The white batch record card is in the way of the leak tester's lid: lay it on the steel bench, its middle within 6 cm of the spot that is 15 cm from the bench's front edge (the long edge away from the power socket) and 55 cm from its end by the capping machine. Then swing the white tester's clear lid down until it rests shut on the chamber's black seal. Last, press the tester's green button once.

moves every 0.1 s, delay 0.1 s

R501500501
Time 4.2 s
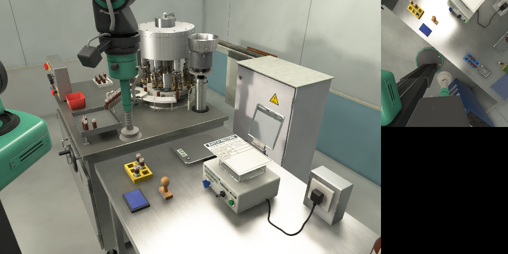C530 R471582379499600500597501475040e402474385

R505504507500501500500
R512511516501503499500
R520518526501505498500
R527522534501507497500
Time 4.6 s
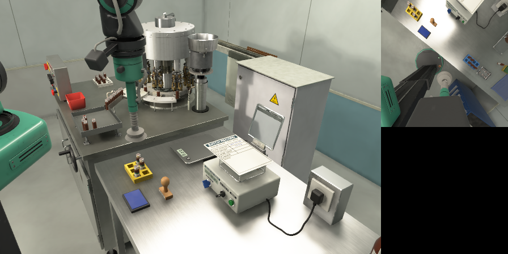C530 R477587386501600501595499470040e407475385

R529524538502508497500
R529525539503509497500
R529525538503510497500
R529525538503511497500
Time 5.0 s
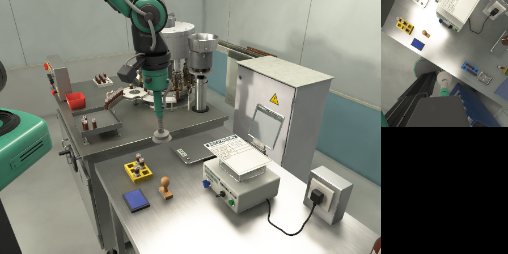C530 R489598403505600503590497457040e422480389

R529525538503512497500
R528525538503512497500
R528525538503513497500
R528525538503514497500
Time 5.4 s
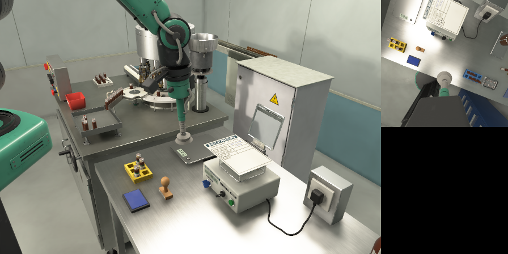C530 R501609419509600505581496441040e436487397

R528525538503514497500
R528524538503514497500
R528524537503515497500
R528524537503515497500
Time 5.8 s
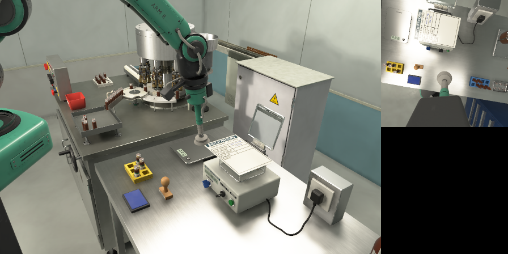C530 R512618433512599505568496427040e447499406

R528525538503516497500
R528525538503516498500
R527525537503516498500
R528524537504517497500
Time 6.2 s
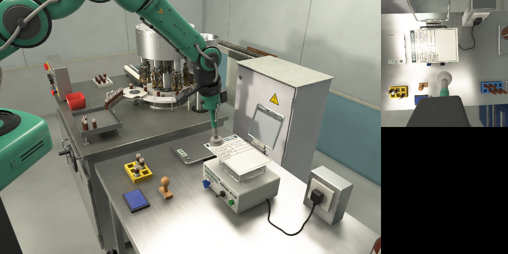C530 R525631451516599505546497411040e456515416

R527523536504517497500
R526523535503516497500
R522518529503513498500
R515513520502510498500
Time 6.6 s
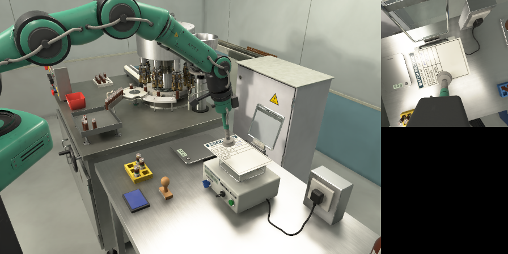C530 R534640464519598504528499404040e461535424

R509506511502506498500
hold
hold
hold
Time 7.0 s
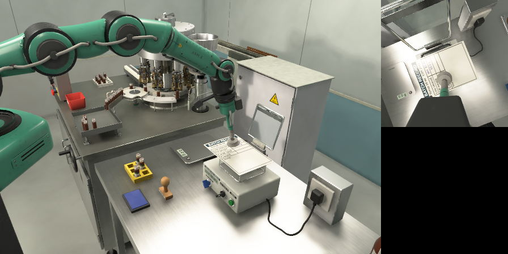C530 R537641467521598505523500403040e461540426

hold
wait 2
R499498499
hold
hold
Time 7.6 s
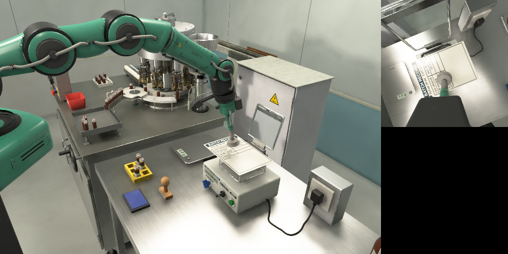C530 R537641467521598505523500403040e461540426

R499501499
R502510500500500501500
R504520500
R504522499500500501500
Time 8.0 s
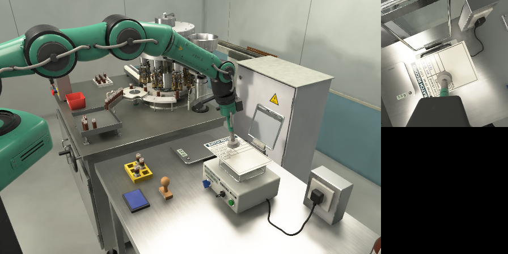C530 R538646467520598505523500403040e462546426

R504516500
R503512500500500500500
R501511499
hold
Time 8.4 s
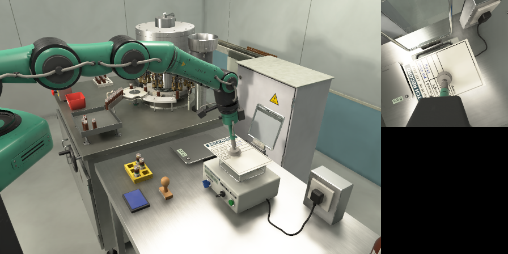C530 R540652467519598505523500403040e462556426

R499502499
hold
R499500499500500500460
hold
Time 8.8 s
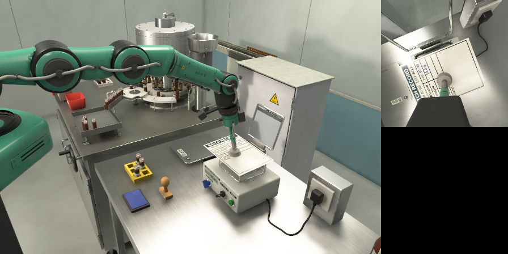C530 R540653467519598504523500403040e462557426

R499500500
hold
hold
hold
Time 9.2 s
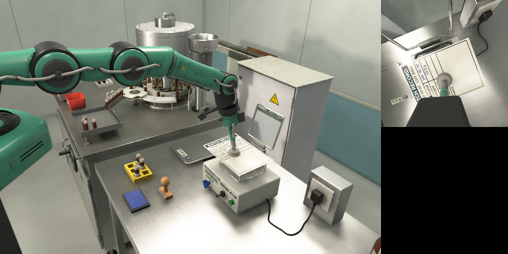C530 R539652467519598505523500403000e462558426

hold
hold
hold
hold
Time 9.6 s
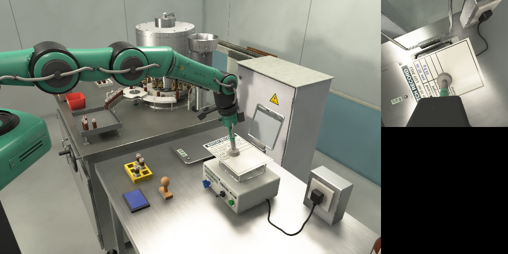C530 R539653467519598505523500403000e462558426

R503501501
R503502501
hold
hold
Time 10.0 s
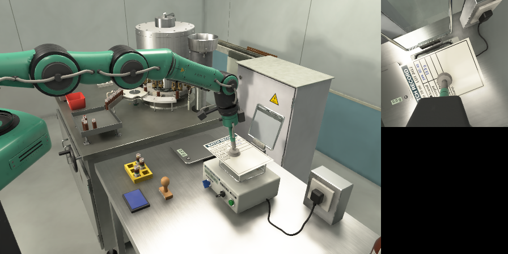C530 R539653467519598505523500403000e462560426

R499489500
R496477499
R494470498
R493477497
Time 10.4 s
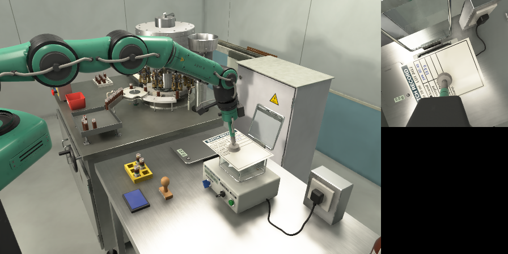C530 R538645467519598505523500403000e462547426

R496486499
R499495500
hold
hold
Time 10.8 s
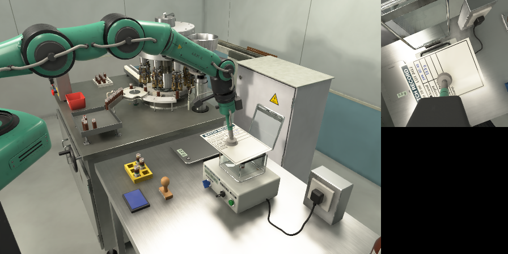C530 R536641466519598505523500403000e461542426

R494503487500499500500
R484505473499498500500
R475504462499498501500
R470505457499497502500
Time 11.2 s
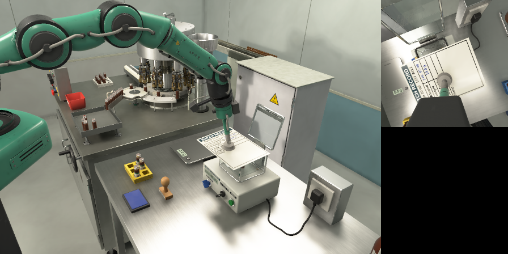C530 R529643454519598504525500403000e460530422

R469506454499497502500
R470508455498498503500
R471510456498499503500
R471514456498499502500
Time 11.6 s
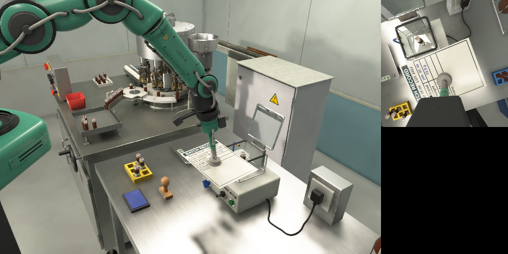C530 R516646435515599503528499404000e458518413

R471519457499499502500
R473524460
R476531464499499501500
R479537467
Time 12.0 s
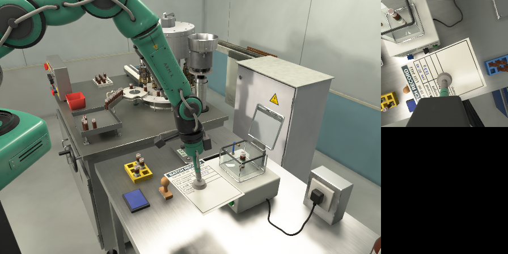C530 R505655420514599503529499404000e459518406

R480543470499500500500
R483546475
R489550483
R495551490
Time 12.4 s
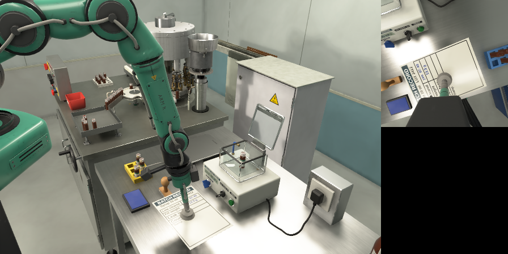C530 R497677409513599502529498404000e465531402

R498547495
R501539498
R502529500
R501520500
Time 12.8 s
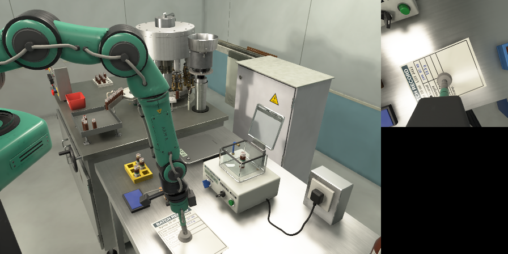C530 R497692408513599502529498404000e467547402

R501514500
R501511500500500499530
R501507500
hold
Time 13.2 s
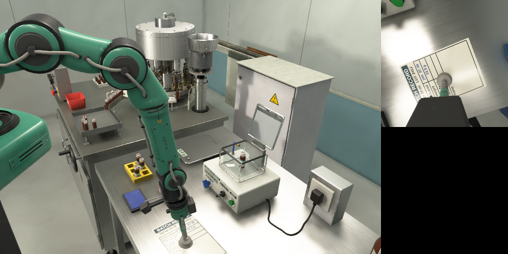C530 R497695408514599503529498404040e467551401

hold
hold
hold
hold
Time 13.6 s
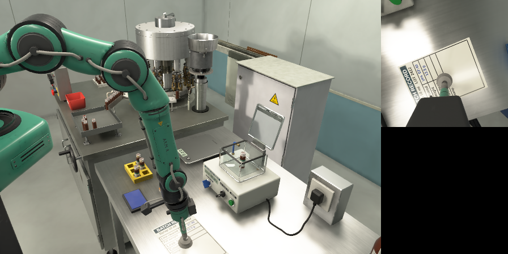C530 R497696408514599502529498404040e467552401

hold
hold
R499487501
R499473503500500499500
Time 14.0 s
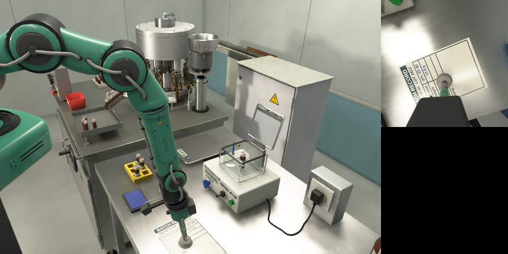C530 R497695408514599502529498404040e466550401

R506464510501498496500
R512462519502497493500
R520461527503496491500
R524461532504495489500
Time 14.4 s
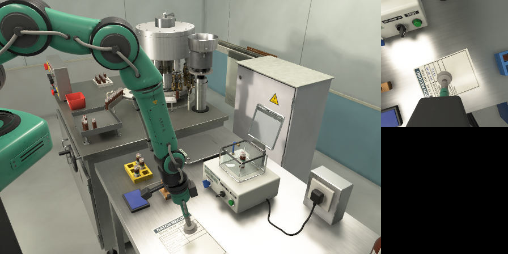C530 R502679415522597506533498406040e461538404

R527461533504495488500
R526461533504495489500
R527461533505496489500
R527461533505496488500
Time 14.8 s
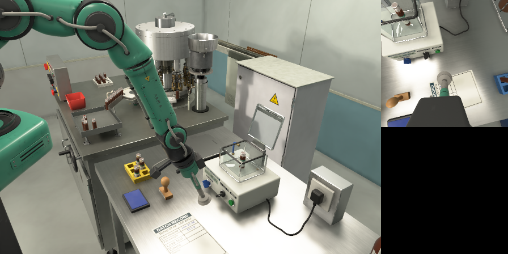C530 R514663429537592514539498408040e454529407

R526461533505496488500
R527461533505497489500
R526461533506497489500
R527460533506497489500
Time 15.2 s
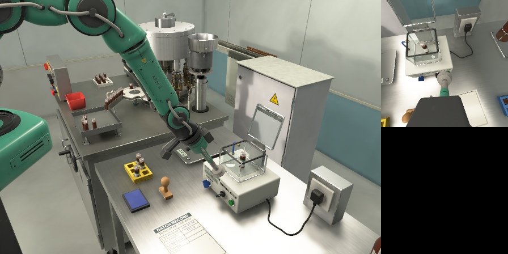C530 R526646443551583523543499410040e450524409

R527461533506497489500
R527461532506498489500
R526461532506498489500
R527461532506498489500
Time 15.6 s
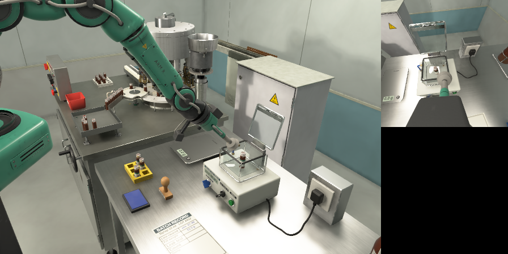C530 R538630457562571532546499411040e448521412

R527461533507498489500
R528463533507498489500
R531469532506498491500
R535475531504498492500
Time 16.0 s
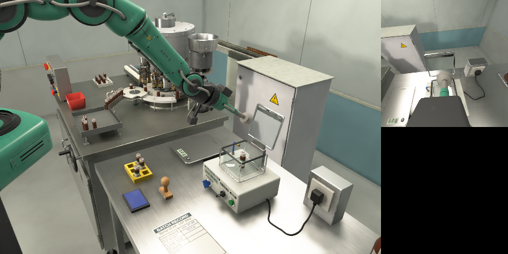C530 R550615471571558540549500413040e449522415

R537484528503499495500
R537492526502500497500
R538497524
R538501523
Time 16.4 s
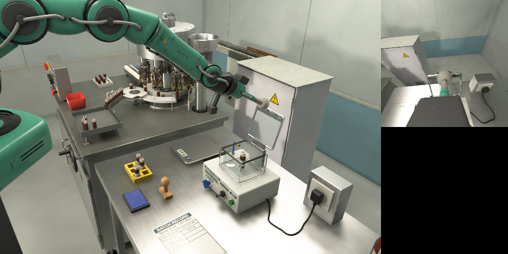C530 R567611483573554542549500413040e456535420

R534502519e518543510
R527502515
R514500508
R503500501501500499500
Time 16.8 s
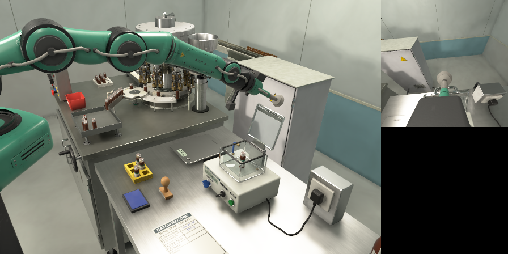C530 R578613490573554541549500413040e462551424

hold
hold
R497506498
R495512497
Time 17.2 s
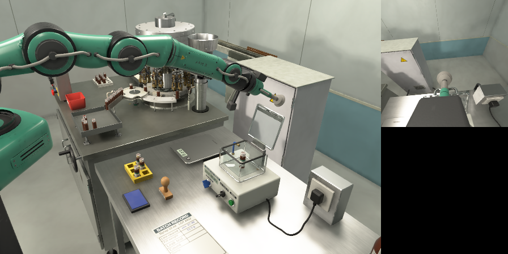C530 R578614490574553542549500413040e462552423

R493514496
R492510495
R488506493e494494497
R485502491
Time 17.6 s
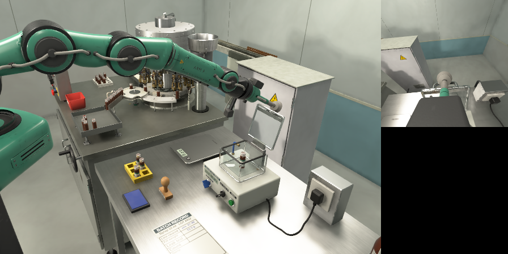C530 R575618488574553542549500413040e461550423

R483500490
R482502490
R482503489
R482504489
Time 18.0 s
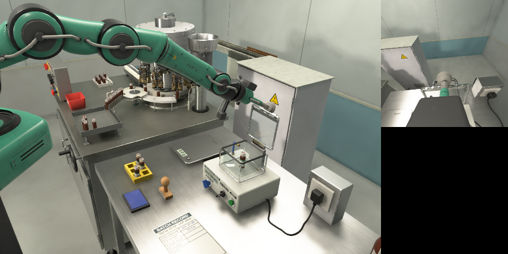C530 R568617484574552542549500413040e458542421

R481505489500500500500
R480505488501500498500
R480504488502500496500
R481501488503500494500
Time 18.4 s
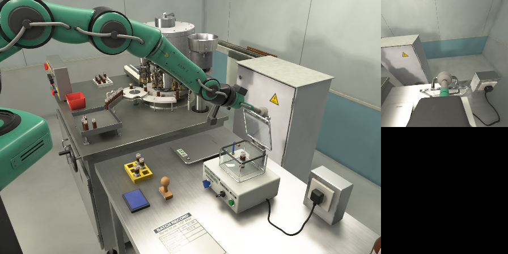C530 R560619479576549543549500413040e454536419

R481503488503500494500
R481505489504500494500
R482507489504500493500
R483509490504500493500
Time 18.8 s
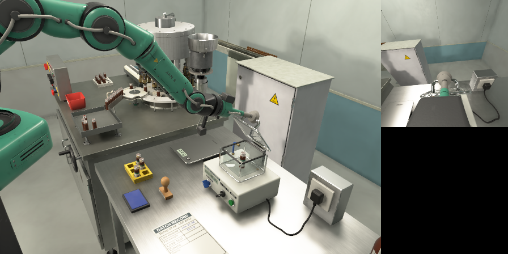C530 R552622474580539546549500413040e451535417

R484510490504500493500
R484511491504500493500
R484513491503500493500
R485514492503500493500
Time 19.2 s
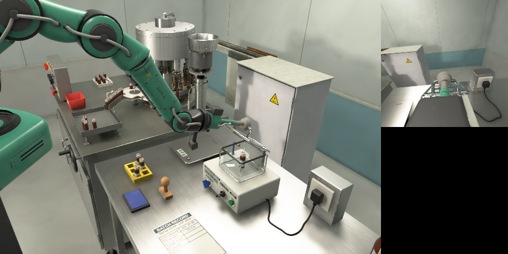C530 R546627471583530547549500413040e450540417

R487515492504500493500
R488516493504500493500
R490515494503500493500
R492514495503500494500
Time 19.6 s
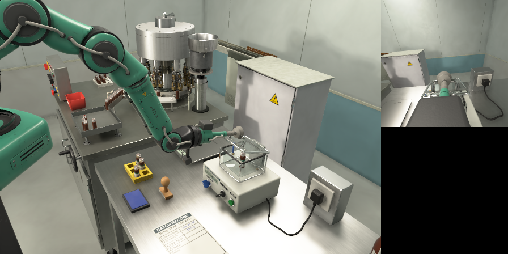C530 R541633468585519549549500413040e450550416

R493512496503500495500
R494512497502500496500
R495511498502500496500
R496510498502500496500
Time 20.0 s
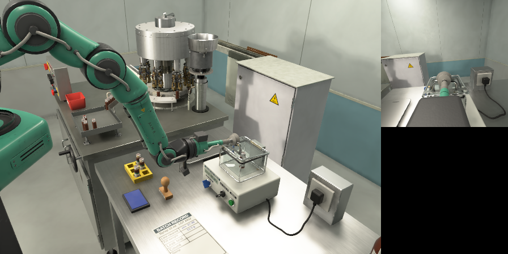C530 R538639466586510549549500413040e450559416

R497506499
hold
hold
R499499500
R497499499
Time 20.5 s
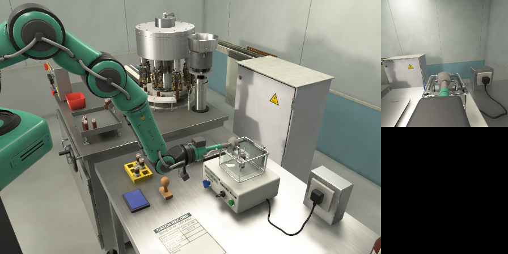C530 R538640466587509549550500413040e450562416

R489499494
R480500487
R476508479498500503500
R479517473496500507500
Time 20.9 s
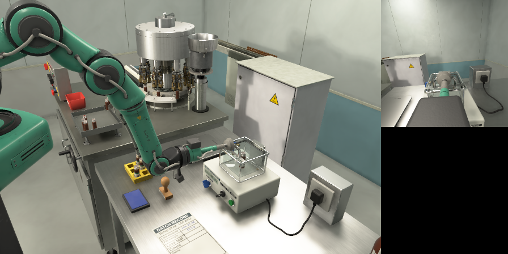C530 R531642461586511549550500413040e449559415

R485527469494499510500
R488535467492499512500
R489538466492499513500
R490538467493500513500
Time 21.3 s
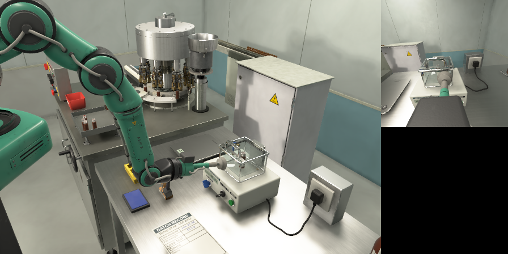C530 R525657446582532548551500414040e451557408

R494540471493500512500
R498541477494500511500
R505540485495500509500
R509538492496500508500
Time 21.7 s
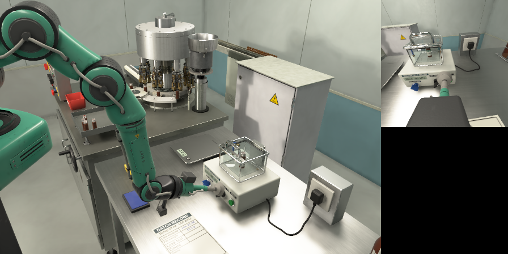C530 R525672438576546545551500414040e454563402

R510534496496500506500
R509527497497501504500
R505515498
hold
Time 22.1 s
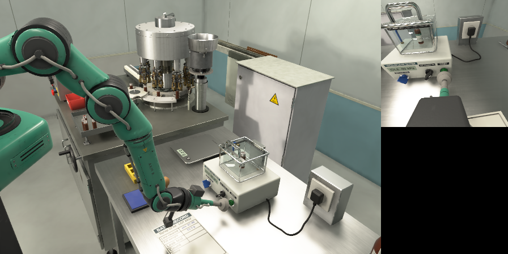C530 R529684437573552543551500414040e455572401

R499499500500500501500
R499499500
hold
R501500501
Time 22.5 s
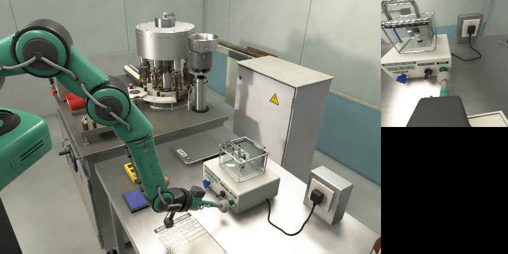C530 R529684437573553543551500414040e456571401

R505503504
R510507507
R513509508
R512509508
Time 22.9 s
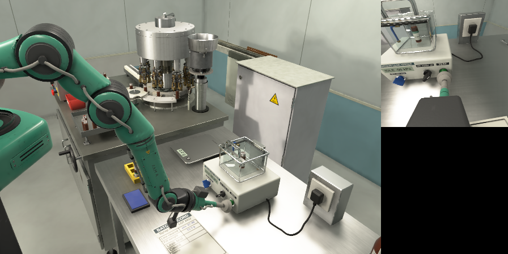C530 R532687439573553543551500414040e456576402

R511508507
R511506507
R508503505
hold
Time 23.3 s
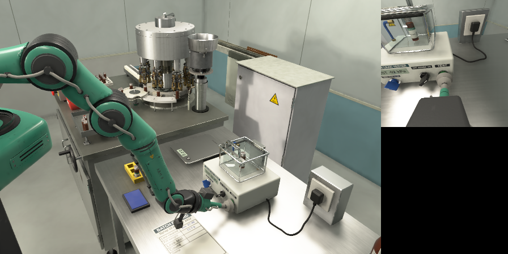C530 R536690441573553543551500414040e456580403

hold
hold
R493493496
R483486490
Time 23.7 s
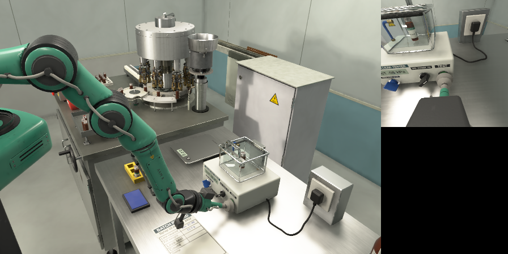C530 R535689441573553543551500414040e456579403

R479480487
R477478486
R477471487
R478464488
